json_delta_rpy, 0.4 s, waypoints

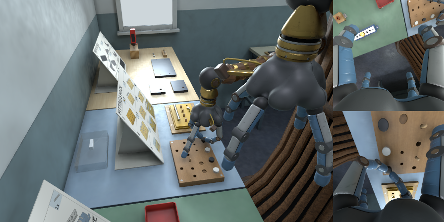R 437 -135 40, 1 0 -100, 52 -85 0, 14, tips 0 -17 163, 135 0 167, 0 17 164, -133 0 167. L 491 239 362, 0 -1 -100, 26 -97 0, 195, tips 0 110 179, 110 0 179, 0 -110 179, -110 0 179. Base. Camera 785 516 672, -23 -80 -56, -96 28 -2

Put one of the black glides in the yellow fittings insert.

{"right": {"position": {"x": -3.5, "y": -29.4, "z": 34.3}, "rotation": {"roll": -0.1, "pitch": -0.1, "yaw": 0.7}, "grip": 0.00, "thumb": {"thumb_x": 0.0, "thumb_y": 2.3, "thumb_z": -1.7}, "index": {"index_x": 2.2, "index_y": 0.0, "index_z": -1.3}, "middle": {"middle_x": 0.1, "middle_y": -3.8, "middle_z": -2.6}, "ring": {"ring_x": 0.5, "ring_y": 0.0, "ring_z": 0.3}}, "left": {"position": {"x": -0.2, "y": 0.0, "z": 0.1}}, "base": {"forward": 0.2, "left": 0.0, "turn_left": 0.0}}
